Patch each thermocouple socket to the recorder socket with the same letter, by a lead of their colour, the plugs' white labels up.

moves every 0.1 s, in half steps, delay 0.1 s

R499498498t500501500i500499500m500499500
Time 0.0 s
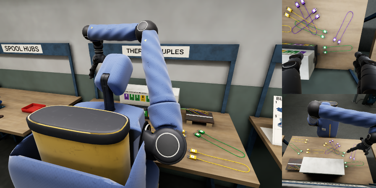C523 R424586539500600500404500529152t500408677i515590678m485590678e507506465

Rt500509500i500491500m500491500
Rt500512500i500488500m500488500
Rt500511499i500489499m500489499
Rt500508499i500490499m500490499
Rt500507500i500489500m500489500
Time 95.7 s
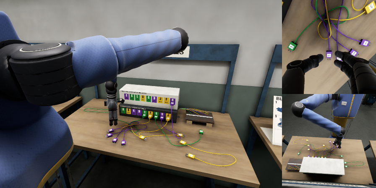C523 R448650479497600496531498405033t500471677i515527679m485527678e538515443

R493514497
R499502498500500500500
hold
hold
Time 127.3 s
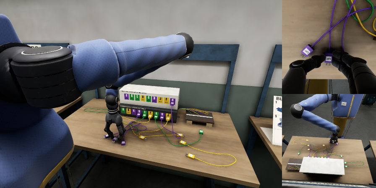C523 R457662454501600496594498465019t500478676i515520677m485519677e545520436

R508436519499568498500e522464472
R514438534500580500500e526468467
R517446546498588501500e526476467
R522460553498592501500e521492471
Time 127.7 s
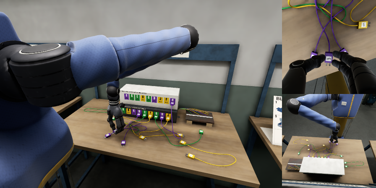C523 R459649459499600496568498427019t500478676i515520677m485519677e549512431

R523468562500596500500e519500475
R524478563500600500500e516506481
R524484563500602500500e513510486
R527492564500604500500e511514488
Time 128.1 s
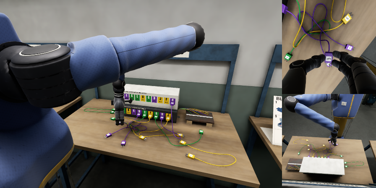C523 R464643471496600497505497400019t500478676i515520677m485519677e552511427

R527498564502604499500e509520492
R527496567502602499500e503520501
R524500566502600499500e501522504
R523508564500598500500e495526511
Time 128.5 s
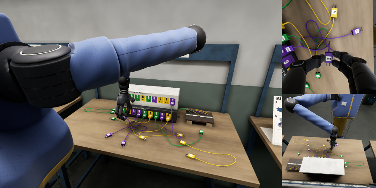C523 R470642485495600501435498424019t500478676i515520677m485519677e553513426

R523514564500594500500e495530511
R523514564502586499500e492528513
R521524558502580499500e488534518
R519526560502574499500
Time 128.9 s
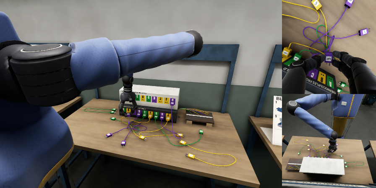C523 R476646499497600503402497482019t500478676i515520677m485519677e551519429

R517532556502564499500
R514540544502538499500
R509532538502516499500
R505524525
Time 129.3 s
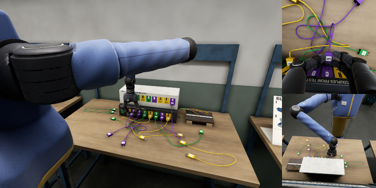C523 R480652511499600504403498526019t500478676i515520677m485519677e548526434

R502514513
R501504504
hold
R497498499502500499500
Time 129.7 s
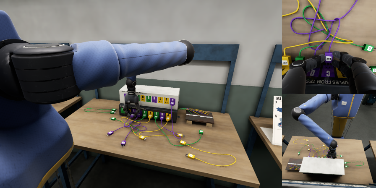C523 R482657515499600504404498527019t500478676i515520677m485519677e546528436

hold
hold
hold
R498496501
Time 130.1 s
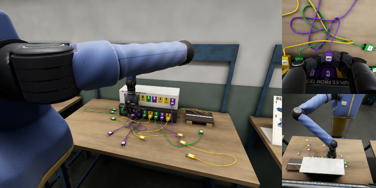C523 R481657515500600504404498527019t500478676i515520677m485519677e546528436

R498498504499500498500
R498498508
R500498510
R501496509
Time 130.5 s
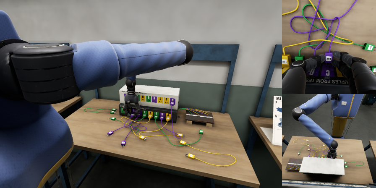C523 R481657516500600504404499527019t500478676i515520677m485519677e545528437

R501496509
R502496510e494496509
R501498512t500519493i500486495m500486495
R500496507t500506498i500495499m500495499
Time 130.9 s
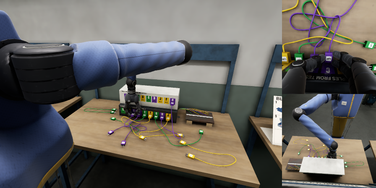C523 R482657518500600504404499527019t500478676i515520677m485519677e544528438

R497498499502498499500t500499500i500501500m500501500
R497500495507494495500t500498500i500502500m500502500
R495502493513490494500
R494506492522484490500
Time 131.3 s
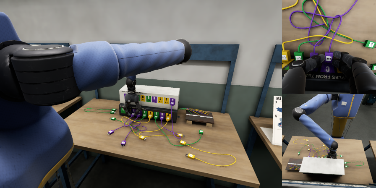C523 R482657519501600505403500525022t500477676i515522678m485521678e544527438

R493508490530478487500
R494510487531476486500
R495512489528478488500t500498501i500499500m500497500
R497508492517488493500t500504499i500495499m500496499
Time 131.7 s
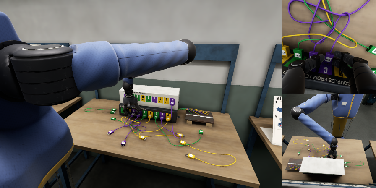C523 R481658518508597524401505512024t500476676i515523678m485521678e548528433

Rt500516494i500486495m500487495
R498504497t500526488i500478491m500480491
Rt500529486i500477490m500479491
R498500497t500528487i500479491m500479491
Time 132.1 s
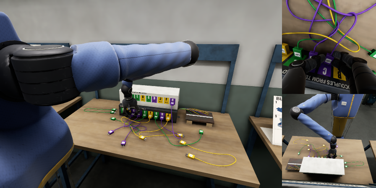C523 R482659517510594532401508507017t500479675i515519676m485518677e550529431

R499498498i500480492
hold
Rm500478491
R499498498500500500500
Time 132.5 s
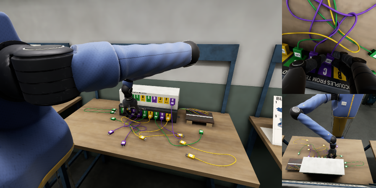C523 R482659517509594532401508507015t500480674i515518676m485518677e550529431

hold
R499498498498498501500
R502496499494490502500
R506492498490482502500e505488497
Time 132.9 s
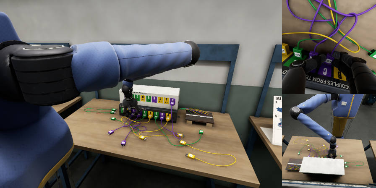C523 R482659517509594532400507506015t500480674i515518676m485518677e551529430

R506492501491484501500
R505496507496490501500
R504496512499494498500
R506498515502496499500
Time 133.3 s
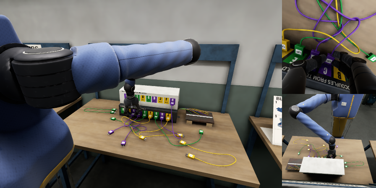C523 R483658517504596527400506495015t500481674i515518676m485519677e551527430

R505498518
R505498518
hold
hold
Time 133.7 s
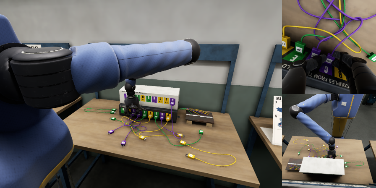C523 R483658519504596527400506494015t500482674i515519676m485519677e551527430

hold
R501498504t500523489i500480492m500478491
R498498501t500512496i500490497m500489496
R497498499t500498501i500501501m500501500
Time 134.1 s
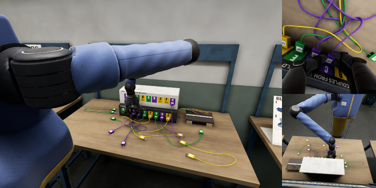C523 R483658519504596527400506494015t500481674i515519676m485519677e551527430

R498496501t500493503i500505502m500505501
R497490502t500493502i500506501m500505500
R497484499t500490502i500508501m500507500
R495480489500510500500t500488501i500508500m500505500
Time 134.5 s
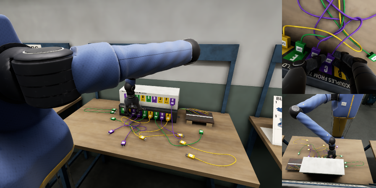C523 R483658519505596527400506494021t500479676i515522678m485523678e551527430

R492480474498522501500t500489501i500505500m500503500
R489478452494542502500t500490502i500501500
R490474436492562503500t500492502i500498500e493490507
R494472424492576506500t500496501e495488506
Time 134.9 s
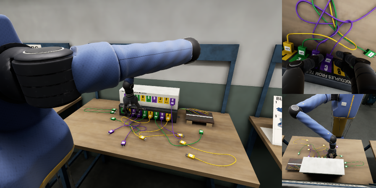C523 R482654514508597525401505509036t500470676i515529678m485527678e551525430

R499472418493582507500t500503499e504494495
R508482414493586507500t500506499e513506484
R518478417493590507500e519502475
R526486414492594510500e530508462
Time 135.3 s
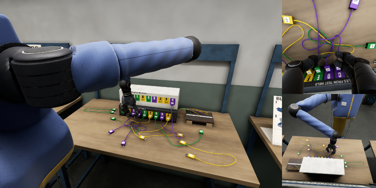C523 R483649497514598514421502562036t500469677i515527678m485527678e552523429

R532490412495598511500e543510443
R536490414498596511500e541474440
R539500412500594510500e539452437
R540496417502590510500e544462423
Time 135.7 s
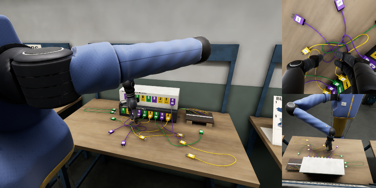C523 R489648479512599503478500598034t500471677i515527678m485527678e559523419

R537506416502582510500
R535516424503572508500
R529524441503560505500e540546421
R515524463502538503500e527540445
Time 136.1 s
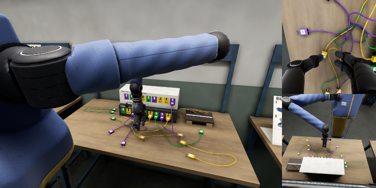C523 R497649462506600500537498593033t500471677i515527678m485527678e569520402

R505522482e512526475
R498512497500502500500e503516493
Re501510497
hold
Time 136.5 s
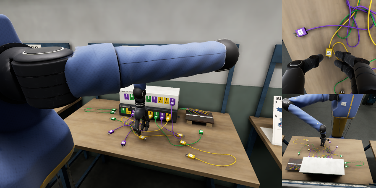C523 R500654457504600500553498585033t500471677i515527678m485527678e572526395

R498496497500500500500
R498498497t500502500i500499500m500498500e500494500
R499510498500502500500t500503499i500498500e499504503
R500524500500506500500t500501500i500499500m500499500
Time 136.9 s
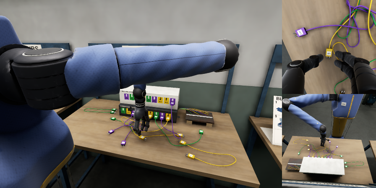C523 R500654457504600500553498585033t500472677i515527678m485527678e572525395

R498538497500506500500
R498536497500506500500e504564485
R498532497
R501526497502502499500t500502500i500498500m500498500
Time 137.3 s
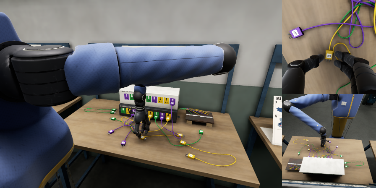C523 R500661457504600500556498583031t500473677i515526678m485526678e572532396

R497514499t500505500i500495500m500496500
R494508499
Rt500505500i500495500m500496500
R497504499t500499500i500501500m500496500
